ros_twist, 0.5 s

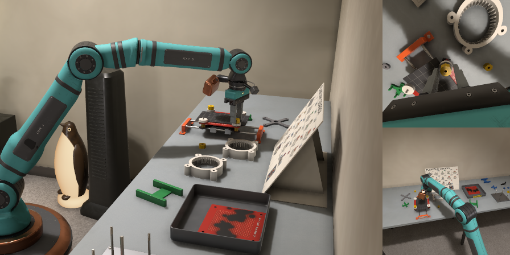R 949 -83 91, 1 0 -100, -76 -65 0, 34. Base. Camera 358 -1676 687, 23 91 -35, 97 -24 2

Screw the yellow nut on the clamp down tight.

twist: {linear: {x: 0.000, y: 0.000, z: 0.001}, angular: {x: 0.00, y: 0.00, z: 0.18}}
gripper: {position: 0.018}
cmd_vel: {linear: {x: 0.000, y: 0.000}, angular: {z: 0.000}}
